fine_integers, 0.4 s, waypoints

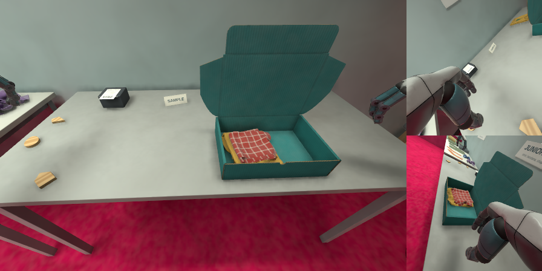R 579 -614 205, 0 0 -100, 58 81 0, 50, tips 21 23 153, 30 93 155, 6 93 154. L 710 573 238, 1 1 -100, -90 43 -1, 59, tips 21 -18 153, 30 -98 155, 6 -98 155. Base. Head -5 42. Camera 248 -8 491, 74 -7 -67, -9 -100 0
57945,-61383,20530,-9626,-29889,0,4999,2124,2268,15344,2977,9317,15459,581,9297,15435,70977,57325,23801,-16776,26425,-6,5934,2093,-1813,15307,2999,-9770,15458,593,-9805,15470,0,0,0,-886,7340

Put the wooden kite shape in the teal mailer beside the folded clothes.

57109,-62606,20624,-9631,-29883,18,4989,2109,2280,15344,2979,9307,15459,583,9300,15431,70921,57347,23830,-16775,26421,-7,5977,2102,-1785,15307,2994,-9827,15460,597,-9839,15468,721,1215,5,-904,7322
